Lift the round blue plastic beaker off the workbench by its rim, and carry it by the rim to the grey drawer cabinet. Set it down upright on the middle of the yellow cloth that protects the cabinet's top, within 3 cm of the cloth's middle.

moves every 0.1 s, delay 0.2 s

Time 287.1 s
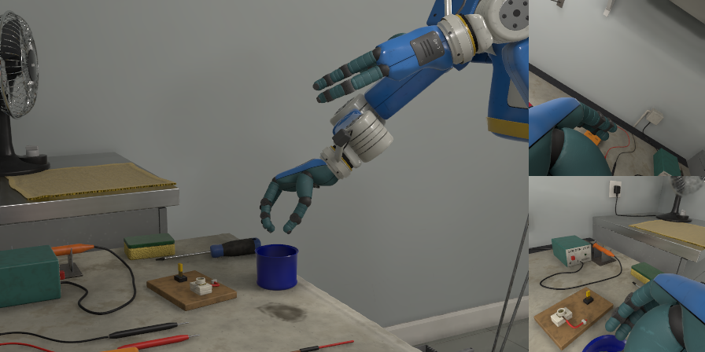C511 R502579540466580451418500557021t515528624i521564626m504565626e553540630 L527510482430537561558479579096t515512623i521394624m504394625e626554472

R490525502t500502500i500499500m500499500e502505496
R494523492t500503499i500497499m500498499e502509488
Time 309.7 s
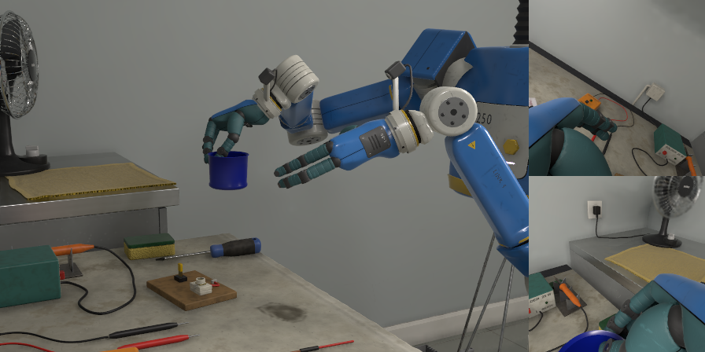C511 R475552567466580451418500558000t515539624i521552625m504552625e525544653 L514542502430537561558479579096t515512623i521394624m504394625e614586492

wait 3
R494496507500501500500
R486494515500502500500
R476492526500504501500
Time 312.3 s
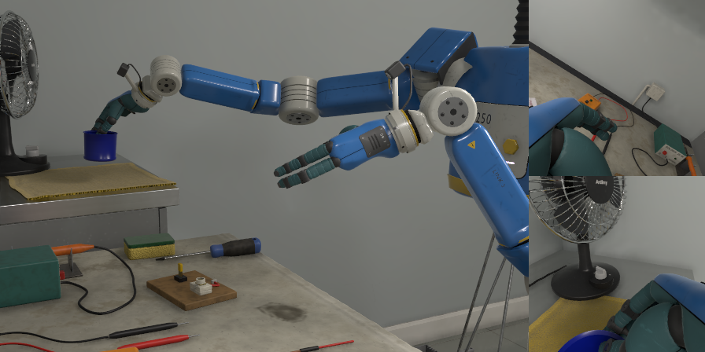C511 R397552645442576472458501591000t515539624i521552625m504552625e519528646 L514542502430537561558479579096t515512623i521394624m504394625e614586492

R496517504
R500513501
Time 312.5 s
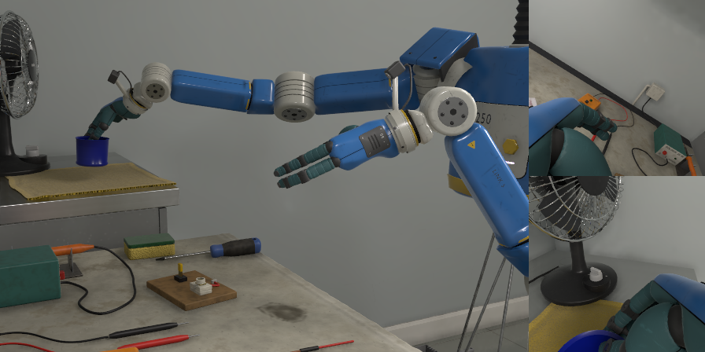C511 R394556648441576473459501591000t515539624i521552625m504552625e517526640 L514542502430537561558479579096t515512623i521394624m504394625e614586492

R502508500 L502498500
R503503498
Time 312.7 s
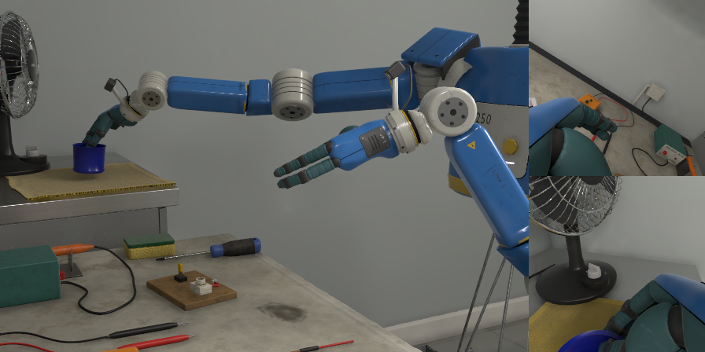C511 R393560648441576473459500591000t515539624i521552625m504552625e517526637 L514542502430537561558479579096t515512623i521394624m504394625e614586492

R503500498
hold
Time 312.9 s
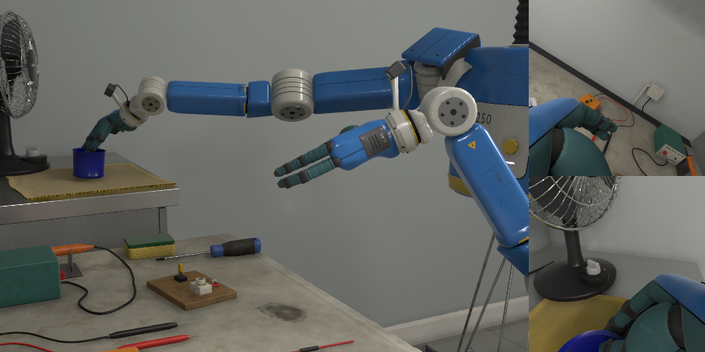C511 R393562648440576473459500591000t515539624i521552625m504552625e517527637 L514542502430537561558479579096t515512623i521394624m504394625e614586492

hold
hold
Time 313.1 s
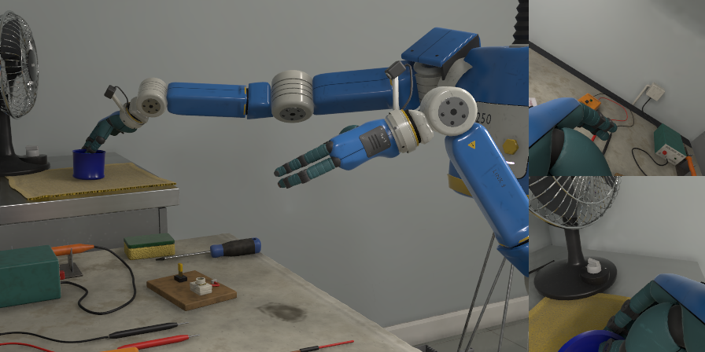C511 R393562648440576473459500591000t515539624i521552625m504552625e517527637 L514542502430537561558479579096t515512623i521394624m504394625e614586492

hold
hold
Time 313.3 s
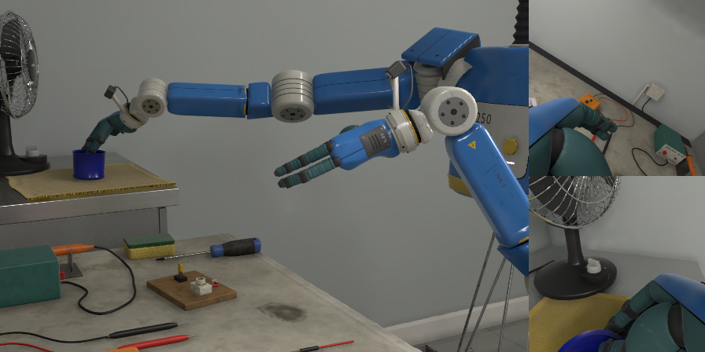C511 R393562648440576473459500591000t515539624i521552625m504552625e517527637 L514542502430537561558479579096t515512623i521394624m504394625e614586492

Rt501514495
hold
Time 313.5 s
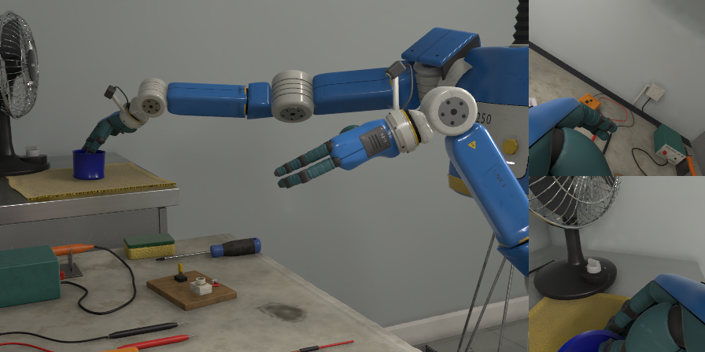C511 R393562648440576473459500591000t515539624i521552625m504552625e517527637 L514542502430537561558479579096t515512623i521394624m504394625e614586492

hold
hold
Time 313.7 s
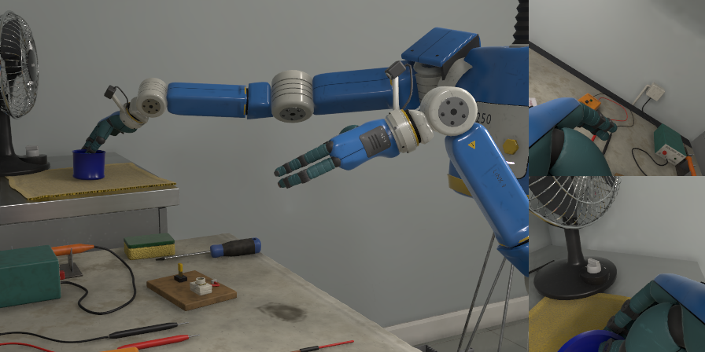C511 R393562648440576473459500591000t515539624i521552625m504552625e517527637 L514542502430537561558479579096t515512623i521394624m504394625e614586492

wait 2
Rt501513496i499493498m501495498
Rt500506498i500497499m500498499
Rt500499500i500500499m500501500
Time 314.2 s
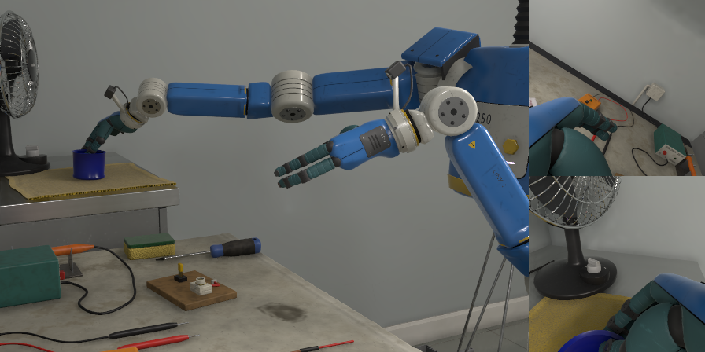C511 R393562648440576473459500591000t515539624i521552626m504552625e517527637 L514542502430537561558479579096t515512623i521394624m504394625e614586492

Rt500497500i500503500m500503500
Rt500496500i500505500m500505500
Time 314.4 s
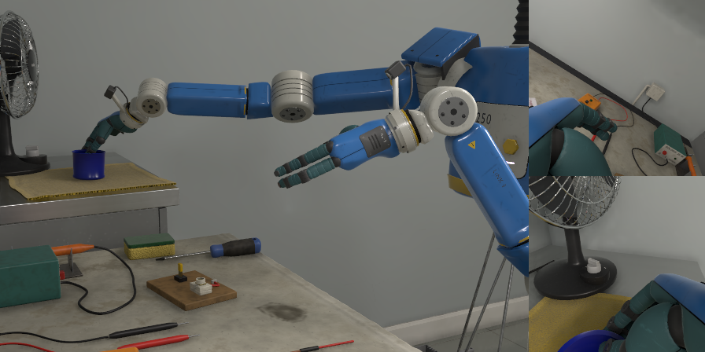C511 R393562648440576473459500591001t515537624i521553625m504553625e517527637 L514542502430537561558479579096t515512623i521394624m504394625e614586492

Rt500492500i500511501m500510500
Rt500494500i500508500m500508500
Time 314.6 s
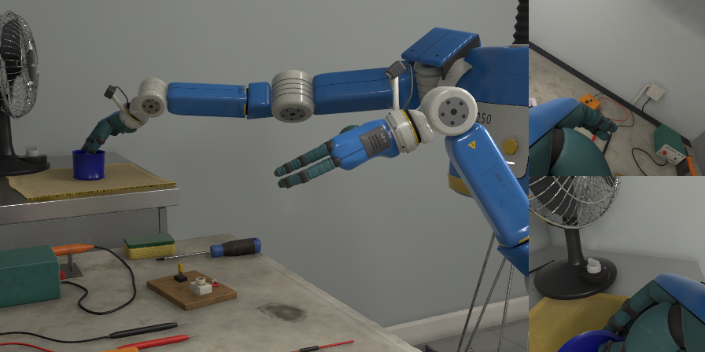C511 R393562648440576473459500591006t515535624i521556626m504556625e517527637 L514542502430537561558479579096t515512623i521394624m504394625e614586492

Rt500497500i500505500
hold
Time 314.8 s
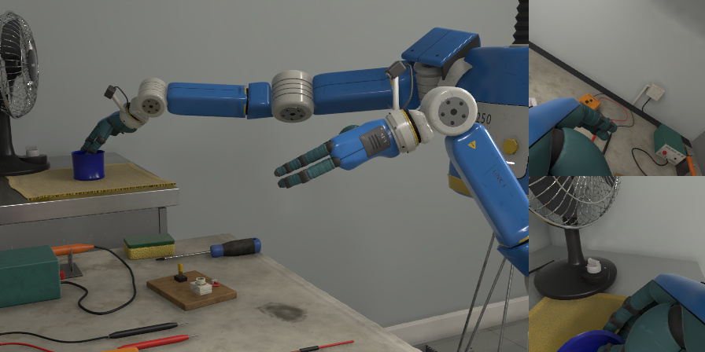C511 R393562648440576473459500591017t515531624i521562626m504562625e517527637 L514542502430537561558479579096t515512623i521394624m504394625e614586492

R504491501t500488500i500512500m500512500
R507480502t500485500i500516500m500514500
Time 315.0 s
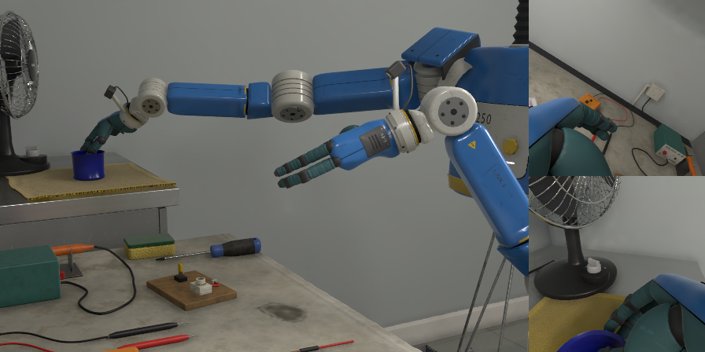C511 R393562648440576473459500591017t515531624i521563626m504563625e517527637 L514542502430537561558479579096t515512623i521394624m504394625e614586492

R513468505m500513500
R521458508
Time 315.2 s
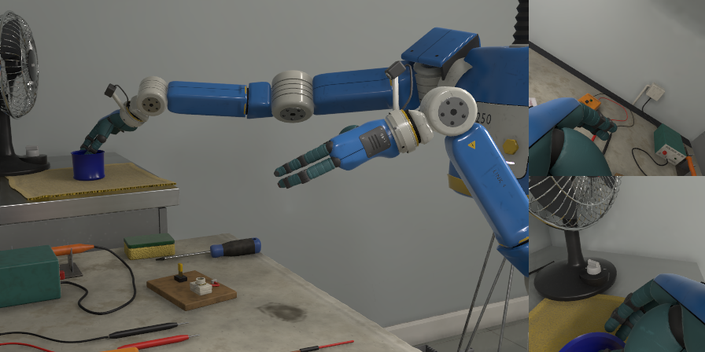C511 R394557649440576474459500591040t515520625i521575626m504574625e517527640 L514542502430537561558479579096t515512623i521394624m504394625e614586492

R530456512
R536459514e520497547
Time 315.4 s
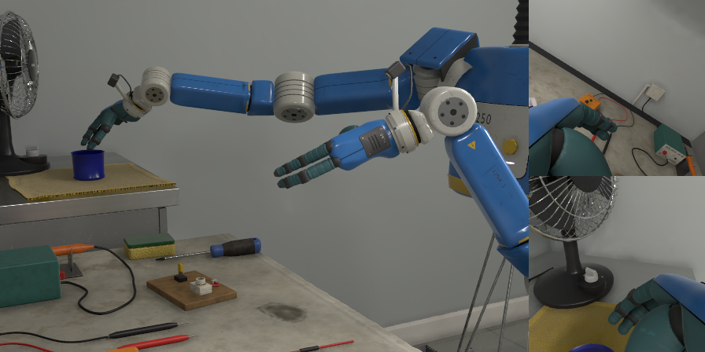C511 R399548651440576474459500591047t515516624i521578626m504578625e520528648 L514542502430537561558479579096t515512623i521394624m504394625e614586492

R536468514e520494542
R531477512
